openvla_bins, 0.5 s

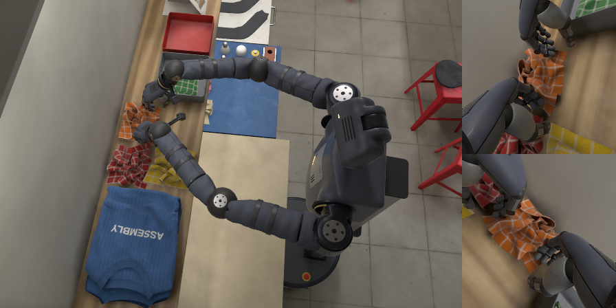R -286 -186 1527, 5 36 93, -98 20 -3, 30, tips 15 24 124, 21 69 125, 4 69 125, -13 70 122, -28 72 109. L -297 -51 1469, -4 50 87, 67 65 -34, 29, tips 15 -25 125, 21 -69 126, 4 -69 125, -13 -70 121, -27 -71 109. Base. Camera 1784, 1 -39 -92

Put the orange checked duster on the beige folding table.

127 130 131 129 129 130 81 128 128 128 128 128 128 128 128 128 128 128 128 128 128 128 127 130 130 127 129 131 78 128 128 128 128 128 128 128 128 128 128 128 128 128 128 128 128 128 128
